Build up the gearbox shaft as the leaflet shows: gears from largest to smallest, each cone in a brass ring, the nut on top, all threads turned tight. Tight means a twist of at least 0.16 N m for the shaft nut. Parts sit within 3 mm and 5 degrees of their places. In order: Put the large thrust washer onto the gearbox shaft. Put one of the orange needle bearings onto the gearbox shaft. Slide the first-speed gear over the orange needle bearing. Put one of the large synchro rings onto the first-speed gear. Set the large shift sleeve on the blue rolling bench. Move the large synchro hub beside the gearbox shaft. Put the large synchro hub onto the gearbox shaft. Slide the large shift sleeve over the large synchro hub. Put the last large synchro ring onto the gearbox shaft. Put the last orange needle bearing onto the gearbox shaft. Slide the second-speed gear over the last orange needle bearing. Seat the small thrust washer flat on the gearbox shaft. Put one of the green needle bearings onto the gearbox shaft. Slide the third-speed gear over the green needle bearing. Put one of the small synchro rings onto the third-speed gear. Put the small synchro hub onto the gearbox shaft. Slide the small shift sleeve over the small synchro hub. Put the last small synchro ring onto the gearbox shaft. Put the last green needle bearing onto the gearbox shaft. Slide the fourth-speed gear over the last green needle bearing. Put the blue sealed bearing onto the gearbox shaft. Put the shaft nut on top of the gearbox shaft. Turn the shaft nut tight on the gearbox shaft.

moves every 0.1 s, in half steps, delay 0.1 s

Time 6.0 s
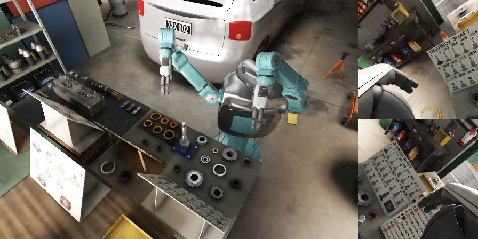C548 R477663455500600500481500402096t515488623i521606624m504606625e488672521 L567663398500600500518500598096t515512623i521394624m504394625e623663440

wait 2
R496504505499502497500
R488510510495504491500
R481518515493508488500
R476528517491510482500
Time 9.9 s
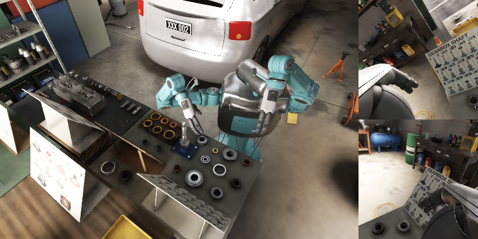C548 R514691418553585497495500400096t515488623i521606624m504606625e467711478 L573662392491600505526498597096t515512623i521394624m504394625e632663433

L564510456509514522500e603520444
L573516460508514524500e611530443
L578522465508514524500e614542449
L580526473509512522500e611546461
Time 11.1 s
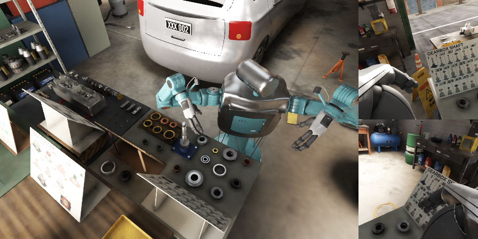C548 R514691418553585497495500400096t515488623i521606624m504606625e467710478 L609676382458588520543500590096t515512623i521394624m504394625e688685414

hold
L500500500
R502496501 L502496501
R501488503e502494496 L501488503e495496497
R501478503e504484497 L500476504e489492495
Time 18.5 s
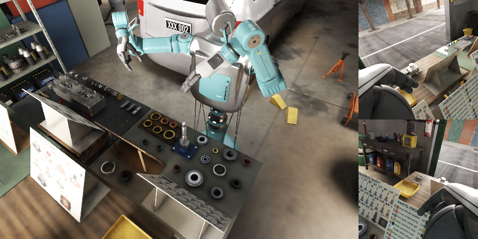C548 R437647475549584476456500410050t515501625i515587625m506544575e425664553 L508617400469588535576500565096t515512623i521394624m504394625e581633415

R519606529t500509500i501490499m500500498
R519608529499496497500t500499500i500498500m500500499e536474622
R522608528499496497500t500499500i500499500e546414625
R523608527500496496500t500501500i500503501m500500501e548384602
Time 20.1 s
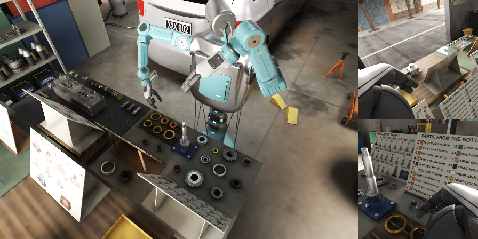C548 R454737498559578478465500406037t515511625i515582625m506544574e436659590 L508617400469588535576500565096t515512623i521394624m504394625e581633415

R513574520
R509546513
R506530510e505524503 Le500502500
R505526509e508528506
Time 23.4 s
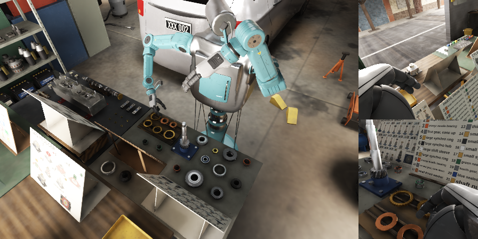C548 R458758502559578480467501406037t515511625i515582625m506544574e442680593 L508617400469588535576500565093t515508624i524402626m506398625e581633415

R507542468505500516500 Lt500489500i500512500m500512500
R504542482 Lt500488500i500506500m500512500
R501536494 Lt500494500i500505500m500505500
R500522500 Lt500496500i500503500m500505500
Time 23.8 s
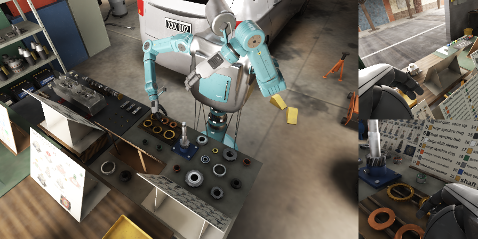C548 R460766495551585483467501406037t515511625i515582625m506544574e441688588 L508617400469588535576500565062t515493624i524417625m506414625e581633415

Lt500496500
Li500502500
Lt500501500i500501500
Ri500499500 Lt500498500i500502500m500502500
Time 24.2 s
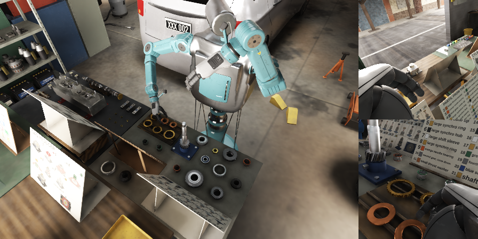C548 R460769495550585483467500406037t515511625i515582625m506544574e442690587 L508617400469588535576500565053t515488624i524420625m506419625e581633415

Rt500504500i500495500 Lt500499500i500499500m501501500
R497500501 Li500499500
Rt500504500i500495500
Rt500504500i500495500
Rt500504500
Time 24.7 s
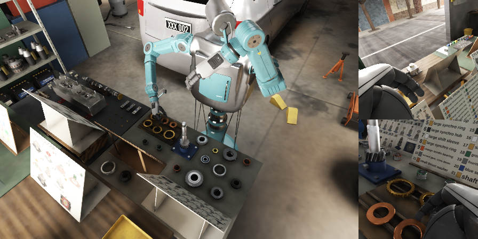C548 R459769495550585483467500406031t516515625i515577625m506544574e442690587 L508617400469588535576500565052t515487624i524420625m507420625e581633415

Rt500504500i500496500
Rt500504500i500496500
Rt499505500i499496500
Rt499502500i499499500
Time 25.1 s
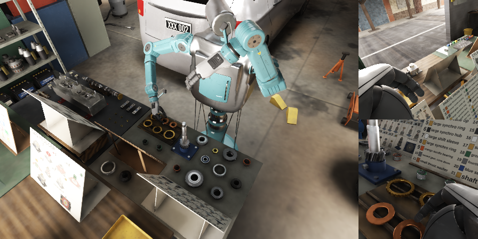C548 R459769495550585483467500406023t515520625i515572626m506544574e442690587 L508617400469588535576500565052t515487624i524420625m507420625e581633415

Rt500508498i501493498m500500499
R500502500t501518496i502483496m500500497
Rt502527492i503474492
Ri503474492m500500497
Rm500500497
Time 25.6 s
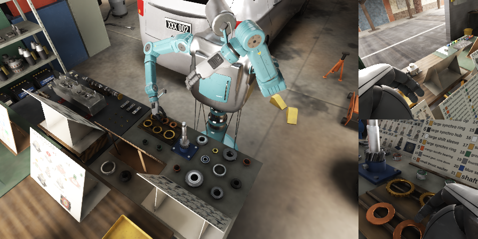C548 R459769495550585483467500406023t515520625i515572625m506544572e442690587 L508617400469588535576500565052t515487624i524420625m507420625e581633415

Rm500500497
Rm500500497
hold
R500494500m500500497
R500474500
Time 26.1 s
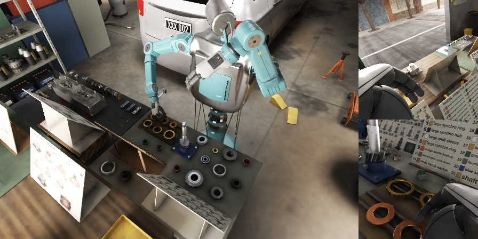C548 R459769495550585483467500406023t515520625i515572625m506544567e442690587 L508617400469588535576500565052t515487624i524420625m507420625e581633415

R503452495500498500500m500500497
R508438484500494500500
R517432470500490500500
R525422454500484500500m500501498
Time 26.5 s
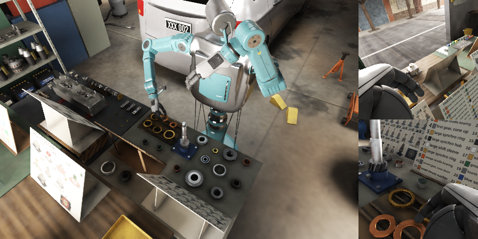C548 R460759493550585484470501405023t515520625i515572625m506544564e440685588 L508617400469588535576500565052t515487624i524420625m507420625e581633415

R532414440500478500500
R536412435498476499500
R537412434498476499500
R537414434500476500500
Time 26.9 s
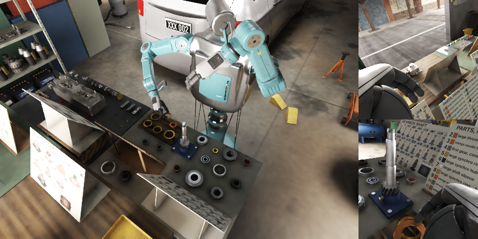C548 R467742482552585492484500401023t515520625i515572625m506545562e438688582 L508617400469588535576500565052t515487624i524420625m507420625e581633415

R538414432500478500500
R542418429498478499500
R543424425498476499500
R543428421500476500500
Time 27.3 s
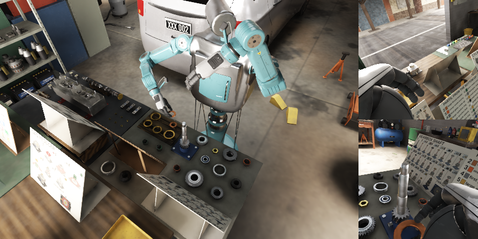C548 R476724468553585500501500400023t515520625i515572625m506545562e436697565 L508617400469588535576500565052t515487624i524420625m507420625e581633415

R546432420500476500500
R548434416500478500500
R547442418500478500500
R544454424498480499500
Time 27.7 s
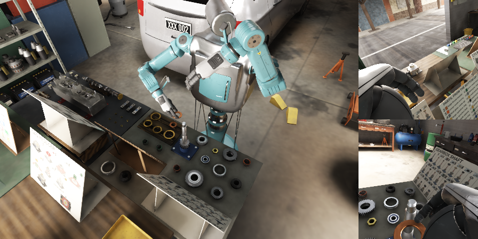C548 R485710451552585510518500402023t515520625i515572625m506545562e437699538 L508617400469588535576500565052t515487624i524420625m507420625e581633415

R539474434498486499500
R530498448
R520512463
R511510481
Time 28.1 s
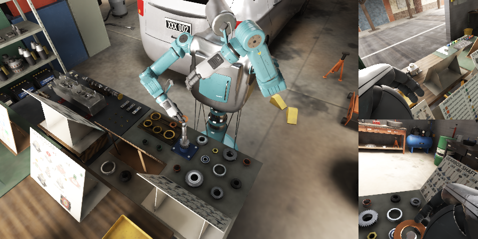C548 R493707438551585514526500403023t515520625i515572625m506545562e443697518 L508617400469588535576500565052t515487624i524420625m507420625e581633415

R503504495500500500500
hold
hold
R500510500
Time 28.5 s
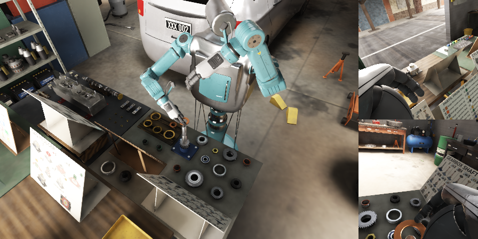C548 R494708437551585514526500404023t515520625i515572625m506545562e443697517 L508617400469588535576500565052t515487624i524420625m507420625e581633415

R501524498
R498542499
R498556499
R500566500
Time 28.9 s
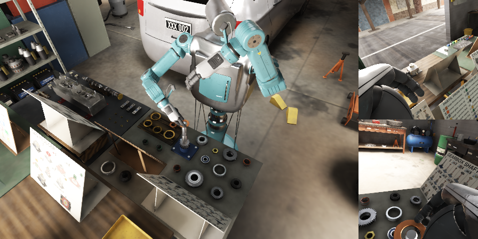C548 R494714437551585514526500404023t515520625i515572625m506545562e444699518 L508617400469588535576500565052t515487624i524420625m507420625e581633415

R500568500
R500568500
R500566500
R502558501
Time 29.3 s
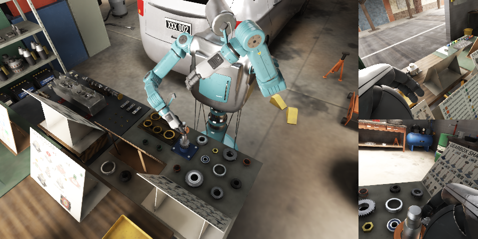C548 R494728437551585514526500404023t515520625i515572625m506545562e446704521 L508617400469588535576500565052t515487624i524420625m507420625e581633415

R500546500
R498528499
R496512498
R498504499
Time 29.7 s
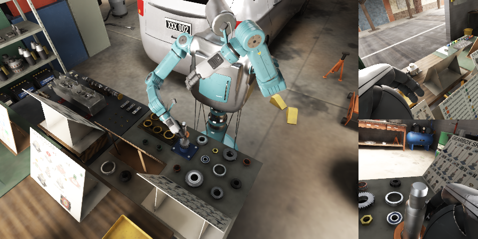C548 R494736437551585514526500404023t515520625i515572625m506545562e449708523 L508617400469588535576500565052t515487624i524420625m507420625e581633415

R502502501
R504502502
R504500502
R500500500
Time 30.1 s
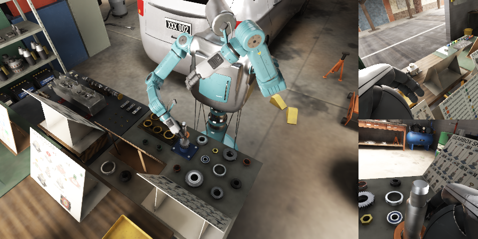C548 R494737437551585514526500403023t515520625i515572625m506545562e449708523 L508617400469588535576500565052t515487624i524420625m507420625e581633415

R498502499
R496502498
hold
R498502499
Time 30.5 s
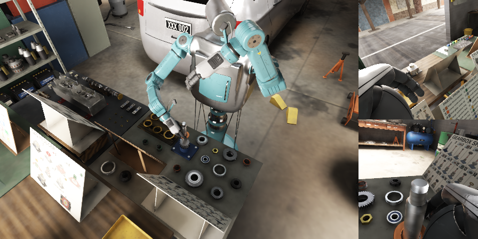C548 R493737437551585514526500403023t516520625i515572625m506545562e449708523 L508617400469588535576500565052t515487624i524420625m507420625e581633415

R502502501
hold
R504502500
R503502499
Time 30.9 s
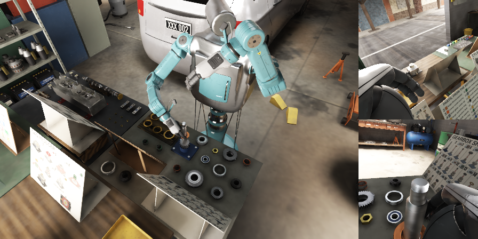C548 R494737437551585514526500403023t516520625i514572625m506545562e449708523 L508617400469588535576500565052t515487624i524420625m507420625e581633415

R500504500
R498506499
R500508500
hold
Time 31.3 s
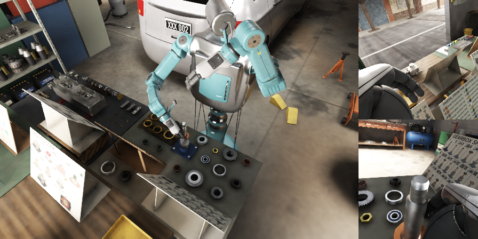C548 R494738437551585514526500403024t516520625i514572625m506545562e449709523 L508617400469588535576500565052t515487624i524420625m507420625e581633415

hold
hold
hold
R501514498
R501526498
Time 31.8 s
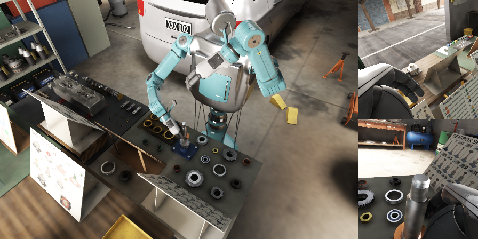C548 R494739437551585514526500403024t516520625i514572625m506545562e449709524 L508617400469588535576500565052t515487624i524420625m507420625e581633415

R500534500e503506504
R500534500
R500534500
R500534500
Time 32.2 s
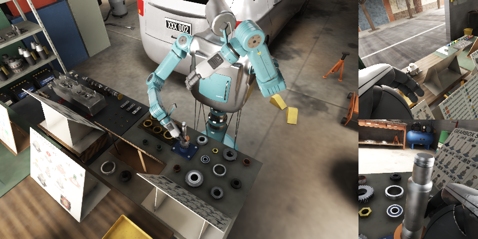C548 R494746437551585514526500404024t515520625i514572625m506545562e450710524 L508617400469588535576500565052t515487624i524420625m507420625e581633415

R500532500
R500532500
R500528500
R500520500
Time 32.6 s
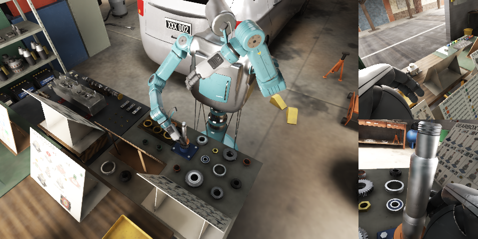C548 R494753437551585514526500404024t515520625i514572625m506545562e453713524 L508617400469588535576500565052t515487624i524420625m507420625e581633415

R500510500
hold
hold
Ri504475492
Rt501519495i503482495m500499503
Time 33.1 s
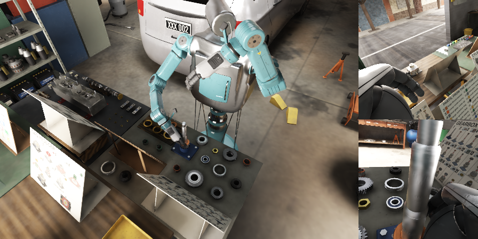C548 R494754437551585514526500403024t515520625i514572625m506545562e453713525 L508617400469588535576500565052t515487624i524420625m507420625e581633415

Rt500504499i501497499m500498507
Rt499494500i500508500m500501508
Rt500492500i500509500m500501507
Rt500491500i500509500m500500506
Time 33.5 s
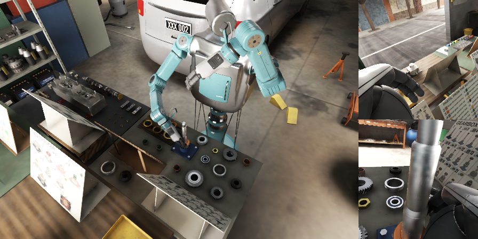C548 R494754437551585514526500403027t515518624i515576625m506544570e453713525 L508617400469588535576500565052t515487624i524420625m507420625e581633415

Rt500495500i500503500
Rt500499500
Rt500501500
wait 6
Le518492500
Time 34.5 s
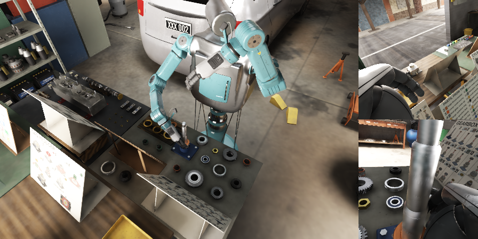C548 R494754437551585514526500403035t515513624i515581625m506544575e453713525 L508617400469588535576500565052t515487624i524420625m507420625e581633415

Le522484500
Le524482501
hold
hold
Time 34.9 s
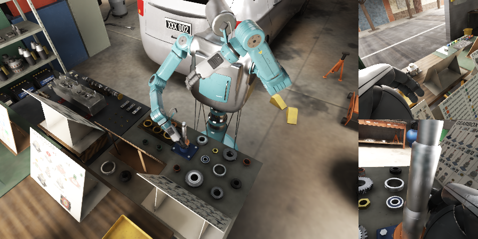C548 R494754437551585514526500403035t515513624i515581625m506544575e453713525 L508617400469588535576500565052t515487624i524420625m507420625e585630415

hold
Lt500501500i500498500m499501500
Lt500506501i498491501m499513493
Lt500515501i495483501m498529477
Lt500521499i494479499m500532460
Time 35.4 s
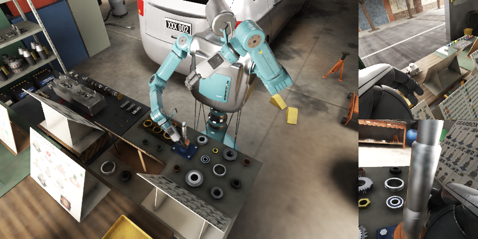C548 R494754437551585514526500403035t515513624i515581625m506544575e453713525 L508617400469588535576500565056t515494626i522409627m505436616e585630415

Lt500518498i494485497m501521463
hold
Li498498499m500502492
Lm500500495
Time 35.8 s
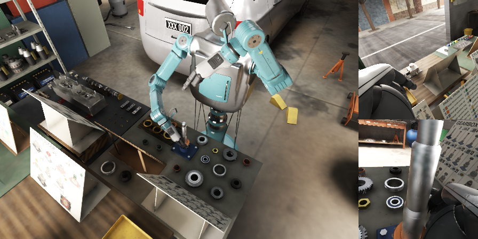C548 R494754437551585514526500403035t515513624i515581625m506544575e453713525 L508617400469588535576500565071t515512623i516395624m506457579e585630415

Lt500496501m500499495
R492488498 L509516500t500491502i500505502
R478470494 L523538503502502501500t500486501i500511501
R456454490 L539566502504504502500i500515501e560558469
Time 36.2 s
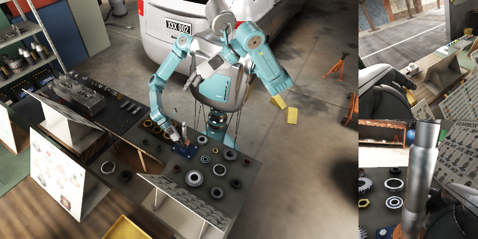C548 R492752437551585514526500403035t515513624i515581625m506544575e452712524 L510620400469588536576500565060t515504624i516401625m506456574e588634413

R433450487 L550584502505506503500t500493500i500512500e576576468
R424458505500508500500 L556594503505506503500i499511500
R432472534499520502500 L558596504504506502500t499503499i499505500
R446490565501530503500 L557600506504506502500t500513498i500505500
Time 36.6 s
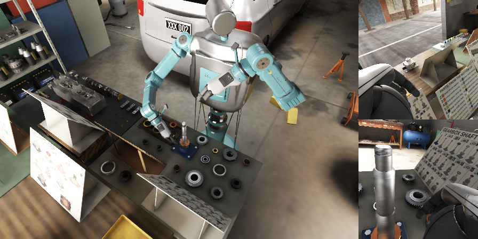C548 R479744437552585512522500403035t515513624i515581625m506544575e448707524 L519636401469587539578500563045t515496626i515415625m506456574e600646408

R456496581501536503500 L557598506505506503500t500504500i500501500
R461504588500538500500 L558596504505506503500t500487500i501512499m500500499
R462504591499538502500 L559596502506506501500t500499500i500503500m501500500
R462504591501538503500 L558596504504506500500t500499499
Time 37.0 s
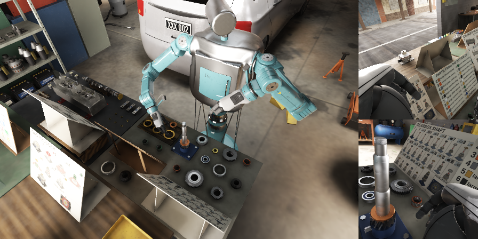C548 R470743453552586498496500400035t515513624i515581625m506544575e442706546 L531657402468585542580500560041t515496626i516423625m506456574e618662409

R462504591502538501500 L558598504504506502500t500497499m500500501
R468504578500534500500 L556598503505506503500t500492499
R476504562500526500500 L556598503505506503500t500491500i500499500
R486502538500516500500 L556598503504506502500t500492500i501510499m500500499e581498549
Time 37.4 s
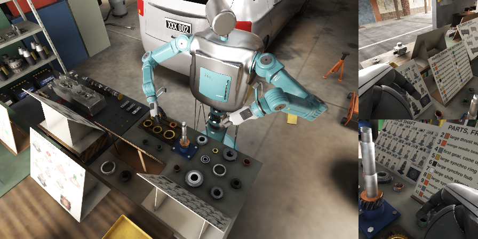C548 R462744469548586485471500404035t515513624i515581625m506544575e440699570 L543677403469583546583500556039t515492625i515420625m506456574e636671417

R492502516 L558596504504506502500t501478498i502524496m500500497
L558596504506504501500t500498500i500497500m500501500
L556596503505504503500i499488501m500500501
R500500500 L556598503504506502500
